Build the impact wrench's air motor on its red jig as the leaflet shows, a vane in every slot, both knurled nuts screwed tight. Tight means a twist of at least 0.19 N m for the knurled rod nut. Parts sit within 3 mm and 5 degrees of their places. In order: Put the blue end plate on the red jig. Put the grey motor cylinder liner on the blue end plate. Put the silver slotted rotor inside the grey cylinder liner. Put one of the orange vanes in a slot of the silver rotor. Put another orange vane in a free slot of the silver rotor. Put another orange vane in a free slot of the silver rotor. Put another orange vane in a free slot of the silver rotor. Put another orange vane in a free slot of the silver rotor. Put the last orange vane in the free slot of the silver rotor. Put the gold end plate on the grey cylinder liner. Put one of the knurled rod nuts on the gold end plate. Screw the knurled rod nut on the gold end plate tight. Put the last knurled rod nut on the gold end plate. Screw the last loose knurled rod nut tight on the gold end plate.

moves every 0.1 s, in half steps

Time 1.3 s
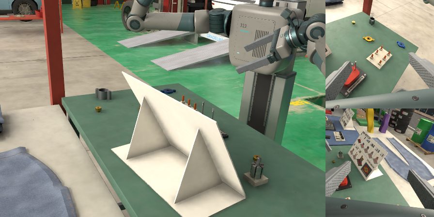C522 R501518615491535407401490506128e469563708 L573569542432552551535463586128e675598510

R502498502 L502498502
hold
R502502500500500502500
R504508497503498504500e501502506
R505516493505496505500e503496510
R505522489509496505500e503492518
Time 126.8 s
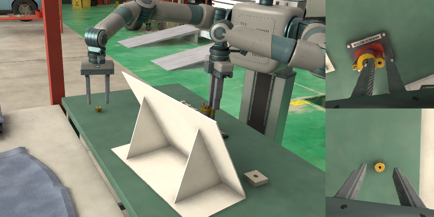C522 R439630572500600500403500477060e479540644 L550611527501600501529500404023e631557506

hold
hold
L502498502500534500500
L502498502500562500500
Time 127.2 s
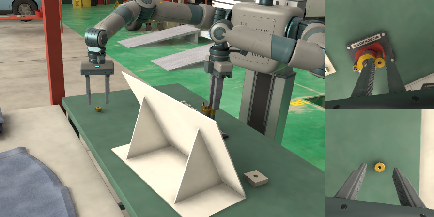C522 R439630572500600500403500477060e479540644 L550611527501600500521500402024e631557506

L502498502500560500500
hold
hold
hold
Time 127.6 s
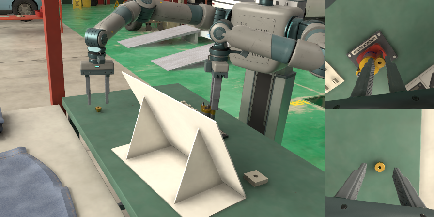C522 R439630572500600500403500477060e479540644 L550611527501600500500500400024e631557506

L502498502500502502500
hold
hold
hold
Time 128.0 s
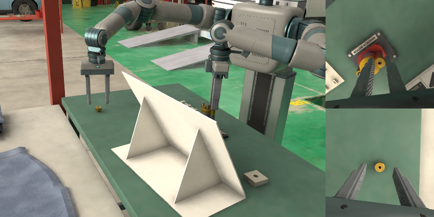C522 R439630572500600500403500477060e479540644 L550611527500600500500500400024e632558506

L502496502500478500514
L502496502500454500507e496492501
L500494502500424500500
L500496500500406500500
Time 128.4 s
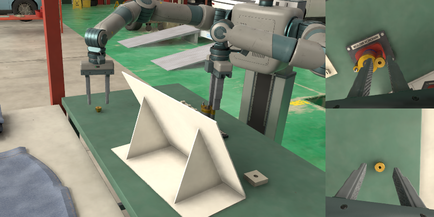C522 R439630572500600500403500477060e479541644 L550610527500600500528500404031e632557505

L500496502500394500500
L502498502500388500500
L502498502500386500500
L502500502500390500500
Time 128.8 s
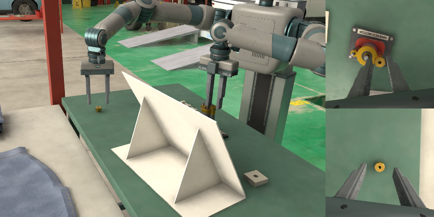C522 R439630572500600500403500477060e479541644 L550610527500600500581500441031e632556506

L502500502500402500500
L502500502500420500500
L502500502500450500500
L502500502500476500500
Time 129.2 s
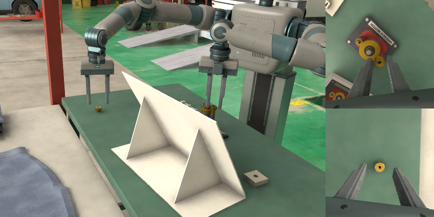C522 R439630572500600500403500477060e479541644 L550610527500600500598500481031e632557506

hold
hold
hold
L502498502500544500479
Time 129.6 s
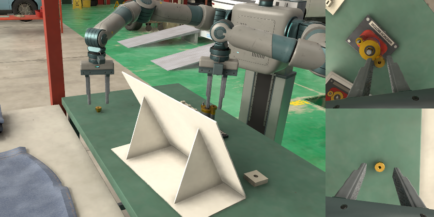C522 R439630572500600500403500477060e479541644 L550610527500600500598500481029e632557506

L502498502500582500500
L502498502500580500500
hold
L502498502500516500500
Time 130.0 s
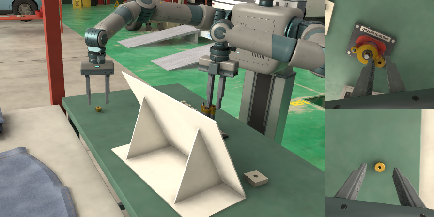C522 R439630572500600500403500477060e479541644 L550610527500600500584500446024e631557506

hold
hold
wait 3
L502498500500526500500
L502498500500548500500
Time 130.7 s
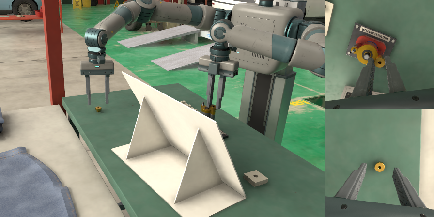C522 R439630572500600500403500477060e479541644 L550610527500600500583500444024e631557506

L502498502500546500500
L502498502500528500500
hold
hold
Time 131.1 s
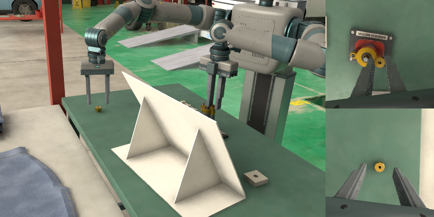C522 R439630572500600500403500477060e479541644 L550610527500600500570500428024e631557506

hold
L502498502500546500500
L502498502500582500500
L502498502500580500500
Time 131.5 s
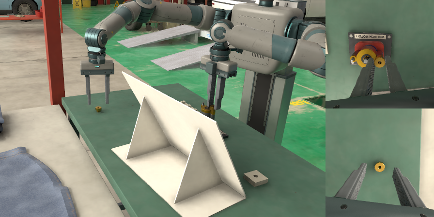C522 R439630572500600500403500477060e479541644 L550610527500600500554500416024e631557506

L502498500500546500500
hold
hold
hold
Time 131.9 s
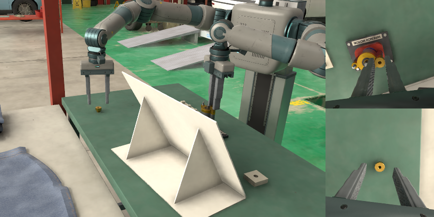C522 R439630572500600500403500477060e479541644 L550610527501600501536500407023e631557506

L502498502498528500500
L502498500498556500500
L502498502500578500500
L502498502500580500500
